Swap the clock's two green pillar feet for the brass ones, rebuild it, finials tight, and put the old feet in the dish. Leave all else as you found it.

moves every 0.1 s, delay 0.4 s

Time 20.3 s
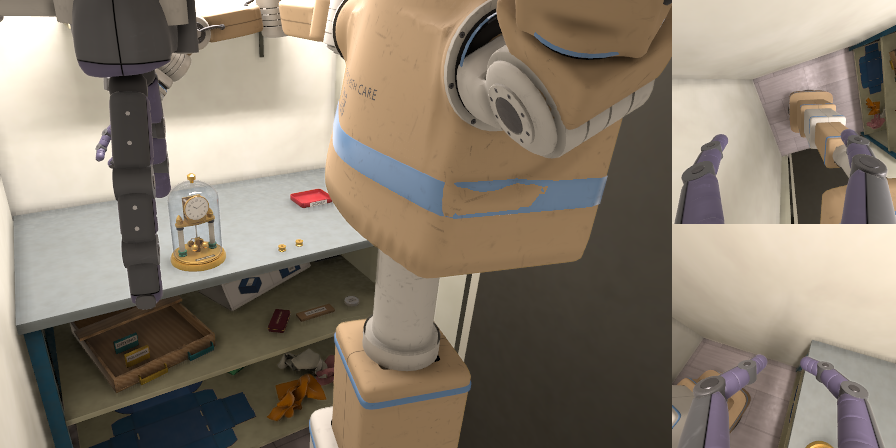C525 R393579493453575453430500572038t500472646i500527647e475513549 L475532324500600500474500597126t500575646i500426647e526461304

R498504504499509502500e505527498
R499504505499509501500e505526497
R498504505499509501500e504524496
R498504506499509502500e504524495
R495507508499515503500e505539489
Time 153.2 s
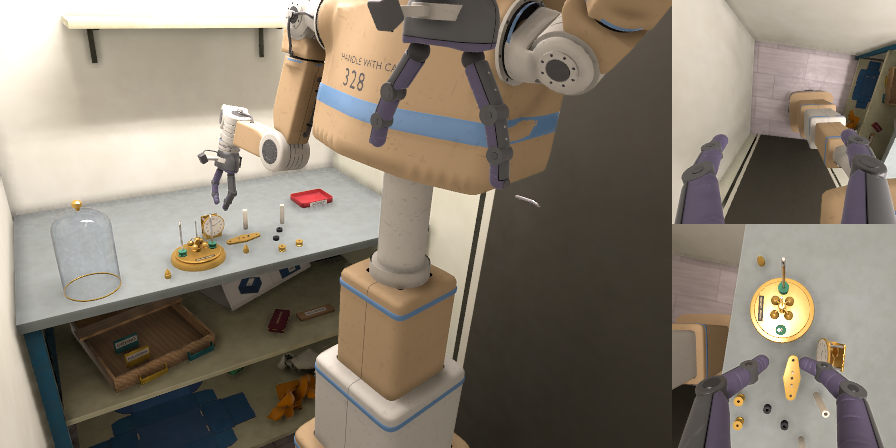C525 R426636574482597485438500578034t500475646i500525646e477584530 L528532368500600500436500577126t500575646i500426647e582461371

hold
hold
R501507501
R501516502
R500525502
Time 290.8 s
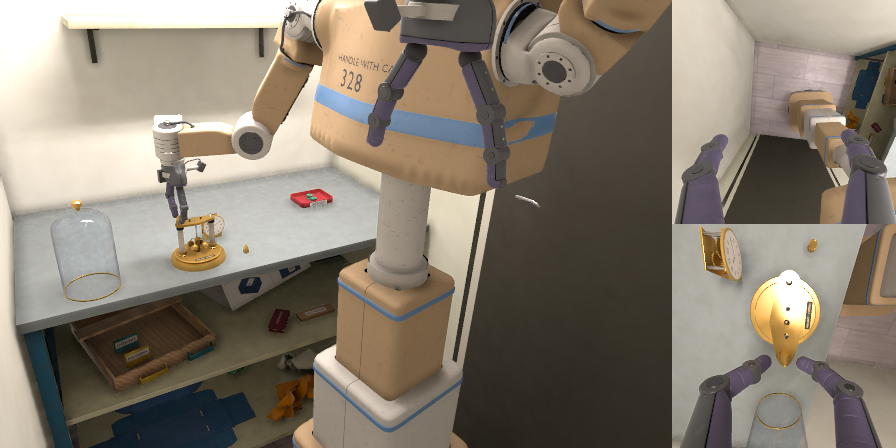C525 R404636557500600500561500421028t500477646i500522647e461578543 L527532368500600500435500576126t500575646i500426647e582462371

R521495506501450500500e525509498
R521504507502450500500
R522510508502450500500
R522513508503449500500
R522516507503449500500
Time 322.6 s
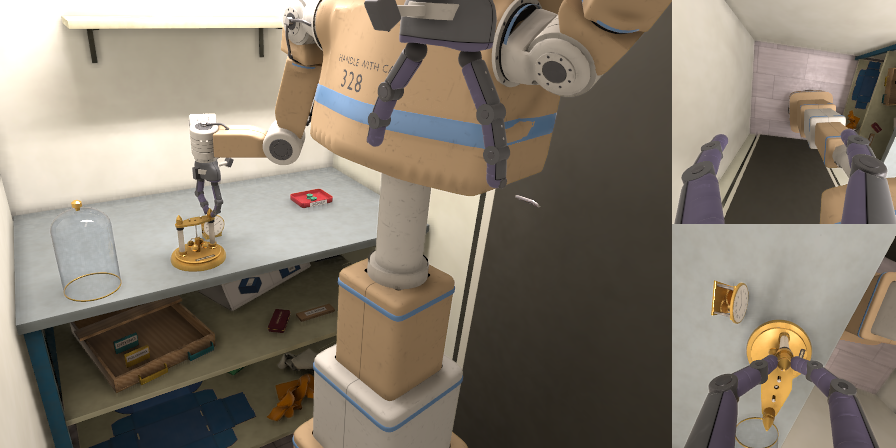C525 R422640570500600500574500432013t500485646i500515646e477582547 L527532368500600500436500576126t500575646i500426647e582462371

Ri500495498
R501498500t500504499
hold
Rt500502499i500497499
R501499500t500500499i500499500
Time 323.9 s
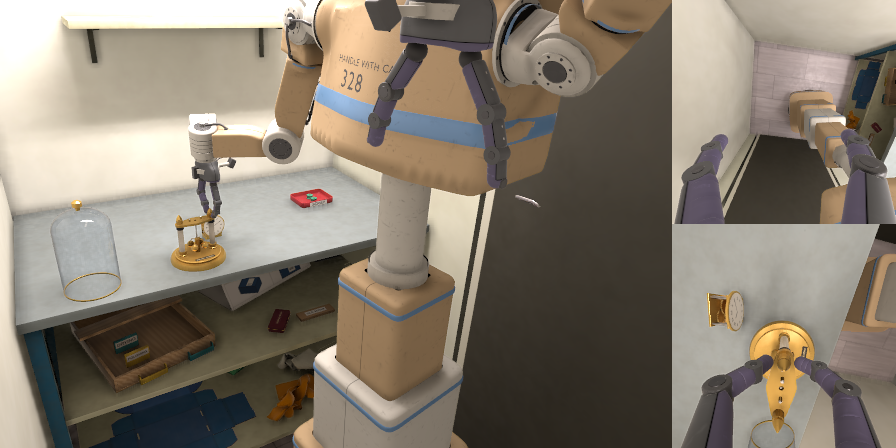C525 R422640570500600500564500423035t500474646i500525646e476582548 L528532368500600500435500576126t500575646i500426647e582462371

R501494500
R501486500e507498510
R501475503500494500500e510496518
R501465507500482500500e509493524
R500468511499468500500e504495518
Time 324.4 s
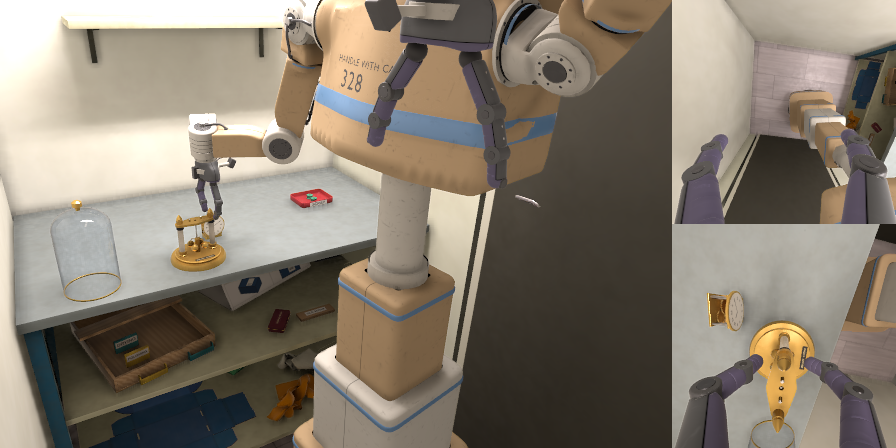C525 R422639570500600500564500423047t500468646i500531646e476582549 L527532368500600500436500576126t500575646i500426647e582462371

R498481514499457500500e498499503
R497494515499450500500
R497502516500448500500
R498508516500448501500
R498511516500447501500
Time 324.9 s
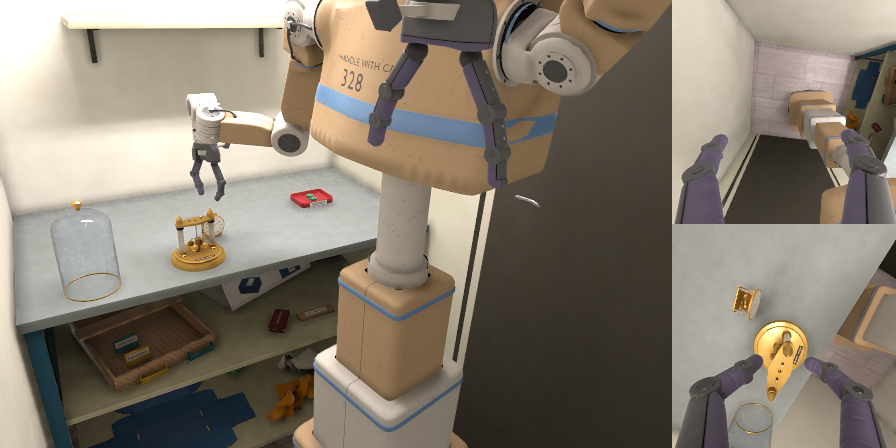C525 R421626574500600500590500455047t500468646i500531646e479580557 L528532368500600500435500576126t500575646i500426647e582462371

R499513516500447501500
R498515517501447501500
R498516516501448501500
R498516516500448501500
R498516516500448501500
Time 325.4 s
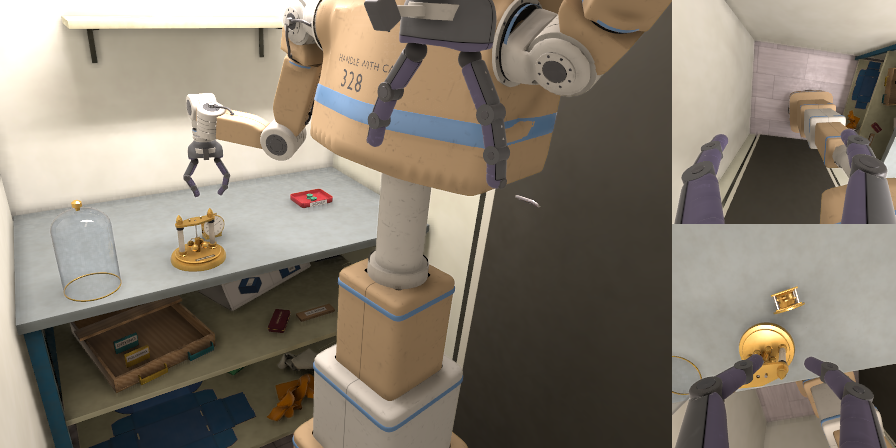C525 R419631582500600499589500546047t500468646i500531646e475581550 L528532368500600500436500576126t500575646i500426647e582462371

R498516517501448501500
R498516517501449501500
R498516517500447500500
R499514514500453500500
R499511512500461501500
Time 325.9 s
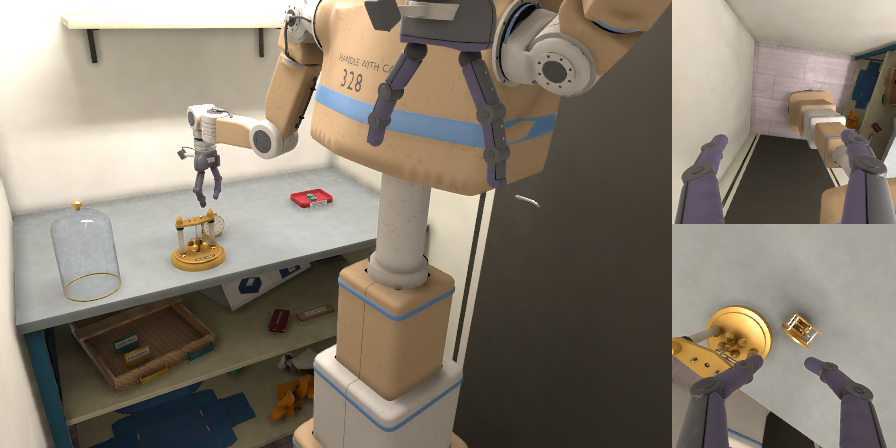C525 R417640591500600500516500599047t500468646i500531646e470580548 L527532368500600500436500576126t500575646i500426647e582462371

R500507508500474501500
R500502504500487501500
hold
hold
hold
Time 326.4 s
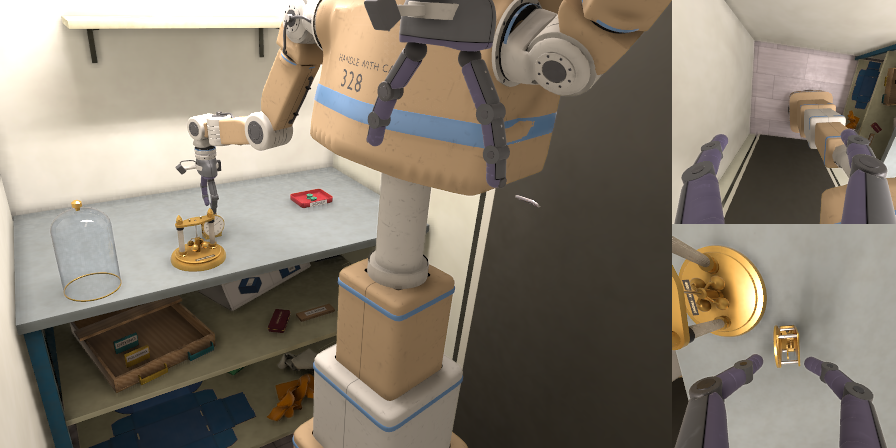C525 R415648598500600500443500582047t500468646i500531646e466576555 L527532368500600500435500576126t500575646i500426647e582462371

R502505500
R502513501
R501520501
R501522501
R501517500
R501509500
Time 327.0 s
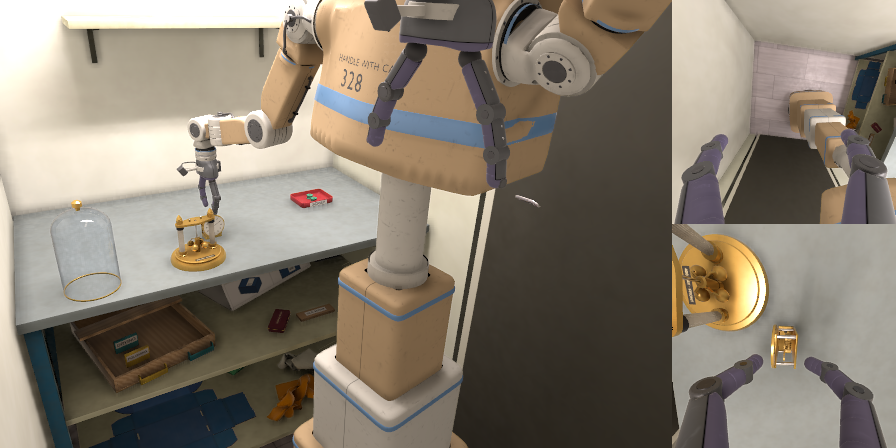C525 R415650598500600500441500581047t500468646i500531646e466576556 L527532368500600500436500576126t500575646i500426647e582462371

R502503499
hold
hold
hold
R501499500t500506500i500495500
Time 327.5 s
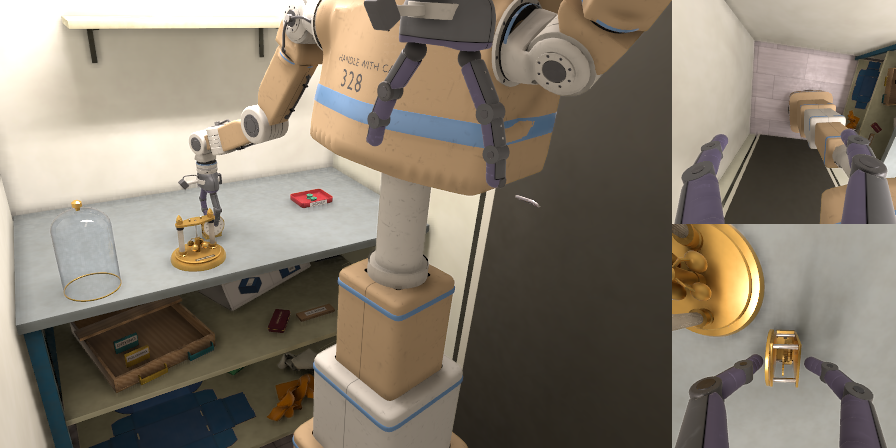C525 R415659598500600500441500581047t500468646i500531646e464574558 L527532368500600500436500576126t500575646i500426647e582462371

hold
Rt500506500i500495500
Rt500506500i500495500
Rt500506500i500495500
Rt500500499i500495500
Rt500505498i500494498
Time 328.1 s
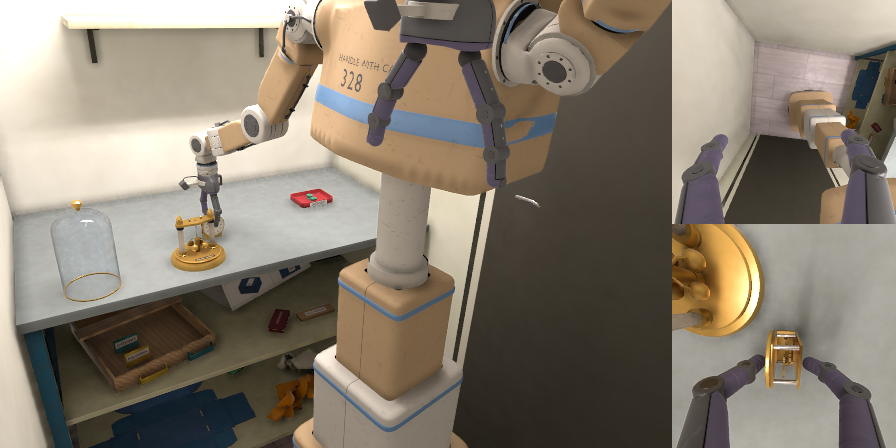C525 R415659598500600500441500581038t500473646i500528646e464574558 L527532368500600500436500576126t500575646i500426647e582462371

Rt500513496i500483495
Rt500520493i500474490
Rt500521492i500472488
R501497500t500521492i500472488
R501490500
R501481499502500502500
R501470497506500506500
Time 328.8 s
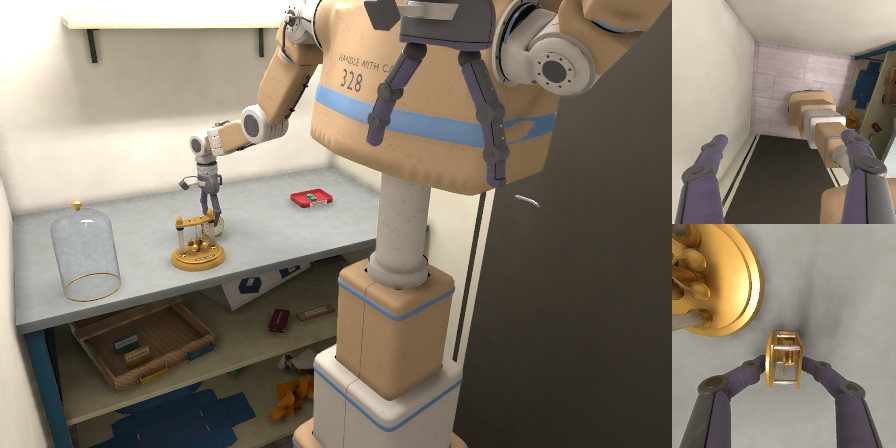C525 R415659598500600500441500581030t500477646i500524646e464574558 L527532368500600500436500576126t500575646i500426647e582462371

R502462493509500510500
R503452486510500511500
R501449481509501510500
R499452475505501508500
R498455470502500506500
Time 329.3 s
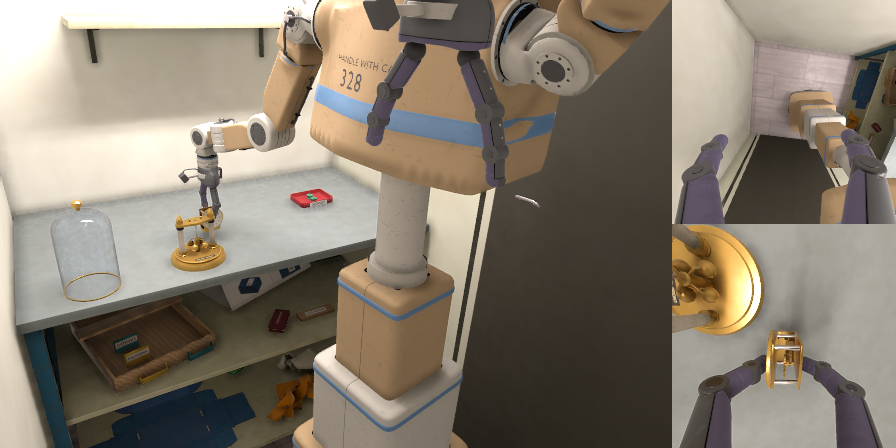C525 R415649597492599507442490581030t500477646i500524646e472580550 L527532368500600500435500576126t500575646i500426647e582462371

R497459466499499503500
R496463462497499500500e495501485
R496469459495499496500e489499489
R495478459493499494500
R495496466492499491500
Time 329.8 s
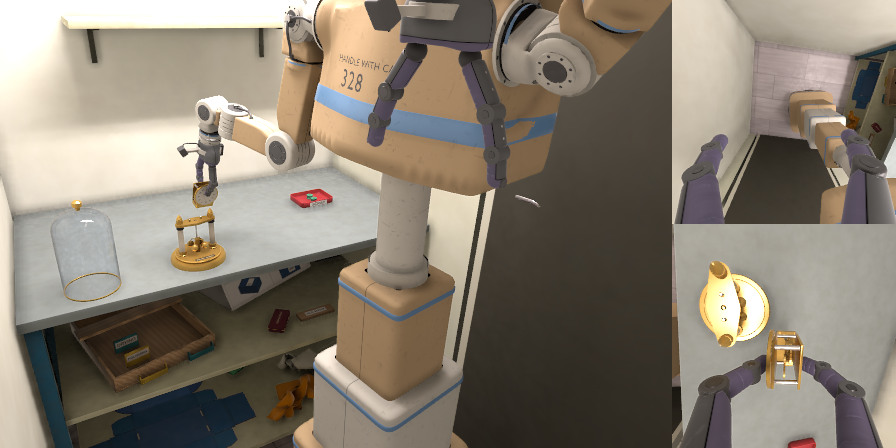C525 R415625583479597514444476580030t500477646i500524646e481585537 L527532368500600500436500576126t500575646i500426647e582461371

R496512475493499490500
R498519487494499490500
R499517495495500491500
R500510499497500495500
hold
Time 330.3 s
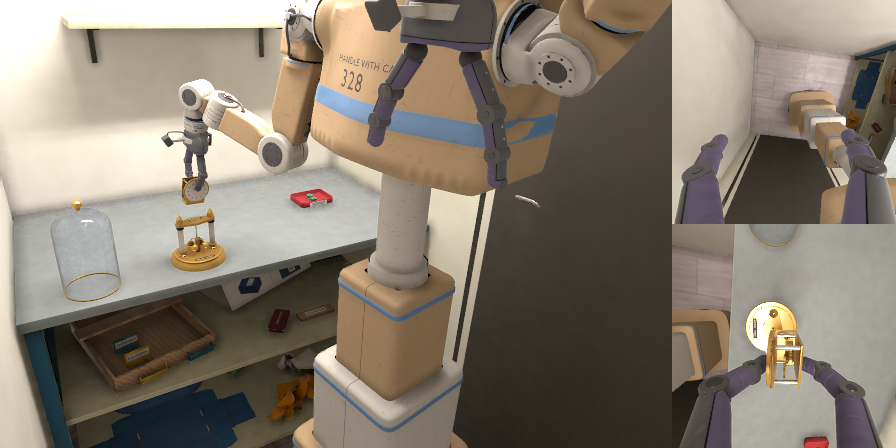C525 R414620564492600505441491580030t500477646i500524646e476584533 L528532368500600500436500576126t500575646i500426647e582462371

hold
hold
R501499500
R501502500
R502504500
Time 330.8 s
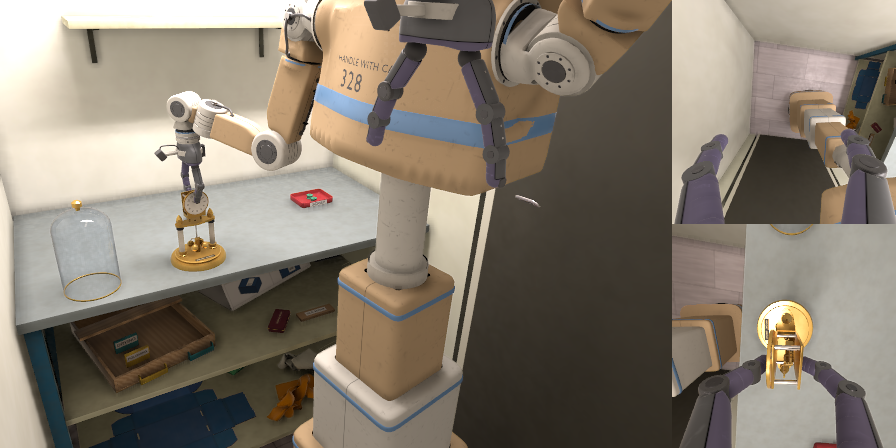C525 R414626563500600500440500580030t500477646i500524646e474583535 L527532368500600500436500576126t500575646i500426647e582462371

R502504500
R502502500
R501501500
hold
hold
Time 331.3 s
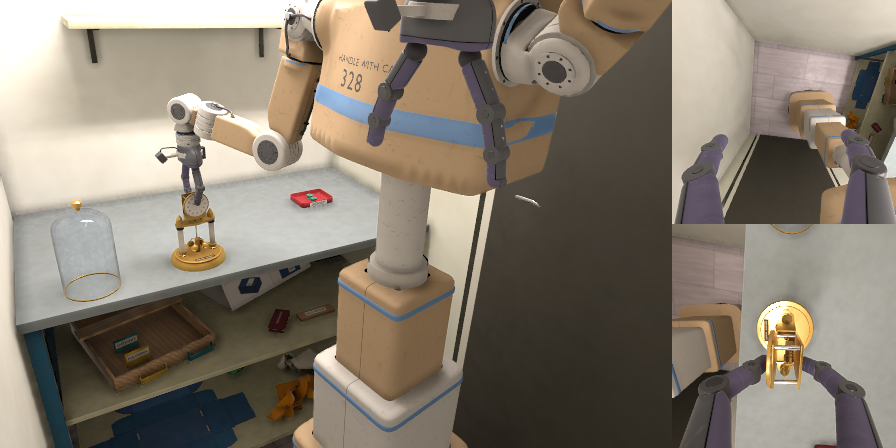C525 R414628563500600500440500580030t500477646i500524646e474583535 L527532368500600500435500576126t500575646i500426647e582462371

hold
R501499500
R502500500
R502500500
hold
hold
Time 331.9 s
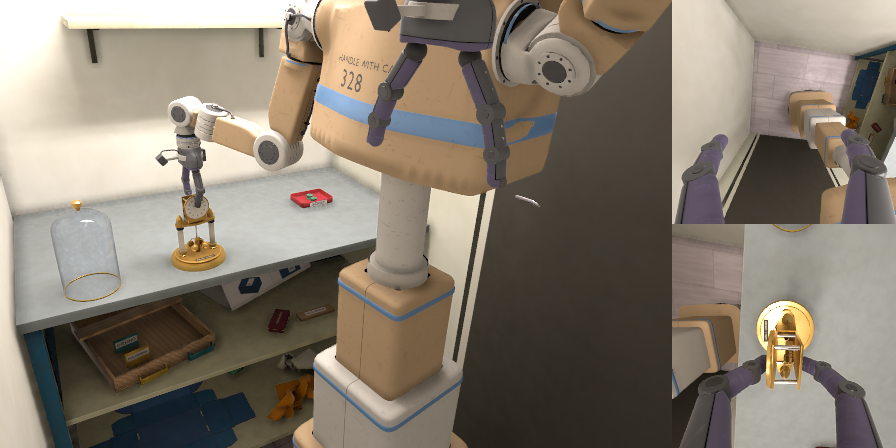C525 R414629563500600500440499580030t500477646i500524646e475583535 L527532368500600500436500576126t500575646i500426647e582462371

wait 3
R501498501t500511497i500483495
Rt500501500i500498500
R501498500t500498500i500502500
Rt500496500i500504500
Rt500495499i500505499
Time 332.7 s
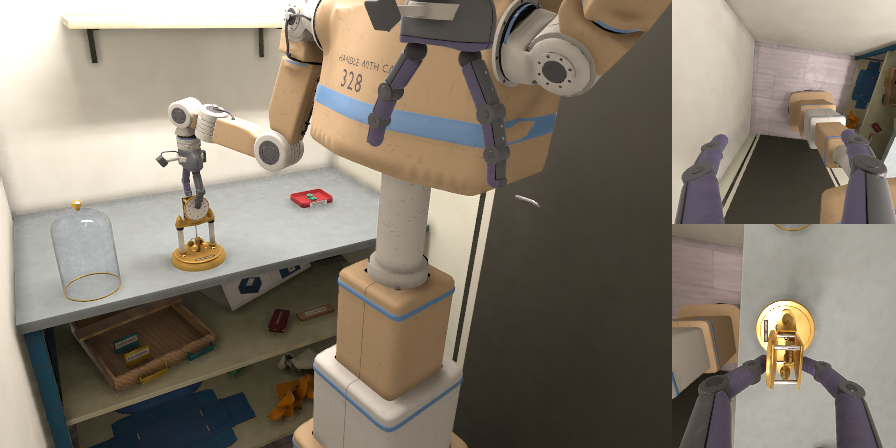C525 R414630563500600500440499580030t500477646i500524646e475583535 L527532368500600500436500576126t500575646i500426647e582462371

Rt500495500i500504500
Rt500497500i500502500
Rt500499500
R501495500
R501487500
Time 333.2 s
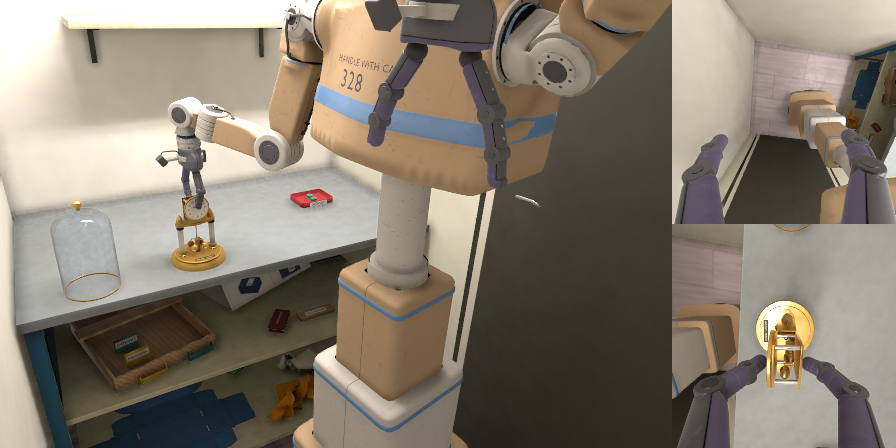C525 R414629563500600500440499580042t500471646i500529646e475583535 L528532368500600500436500576126t500575646i500426647e582462371

R500475500500501503500
R498462498502502509500
R492456494503504515500
R480460489500507521500
R468470484496510524500
R460484481492511525500
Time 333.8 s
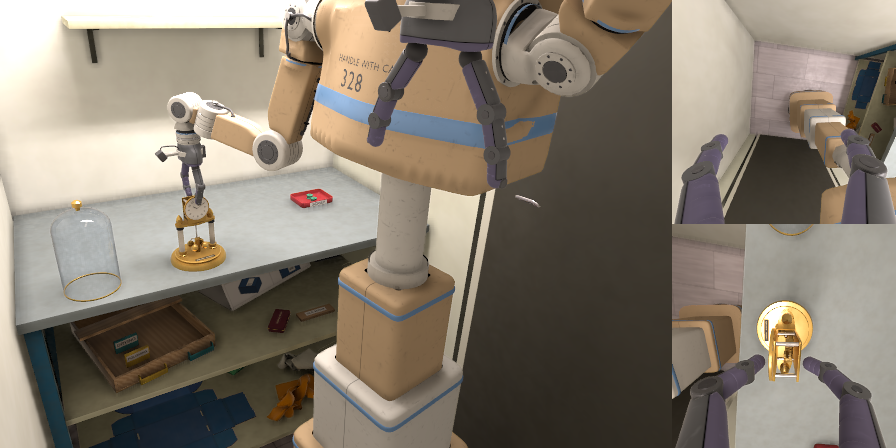C525 R413623563496600501441497581043t500470646i500530647e474583533 L527532368500600500436500576126t500575646i500426647e582462371

R456492479490512525500
R455497478490512523500
R455499478490511521500
R455499479490509519500
R454499478491508517500
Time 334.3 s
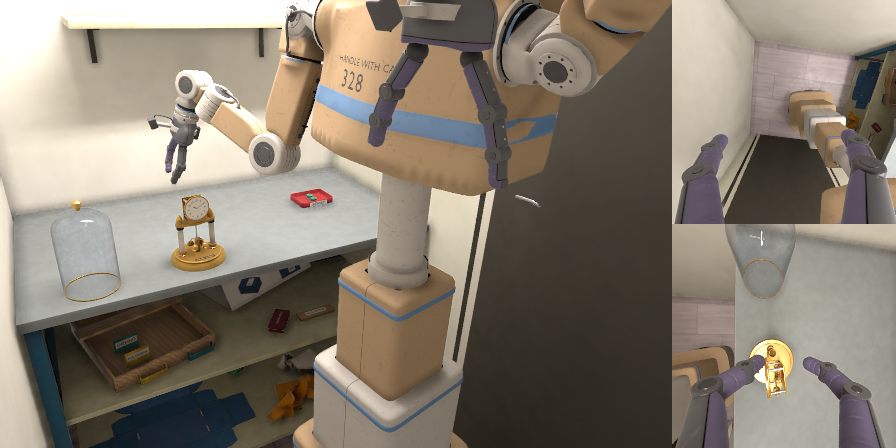C525 R398608555459591497458484590043t500470646i500530647e472582518 L528532368500600500435500576126t500575646i500426647e582462371

R454499478492507514500e480480477
R454499478493507511500e485486489
R453499478495507509500
R453498478496507506500
R454498478497508504500
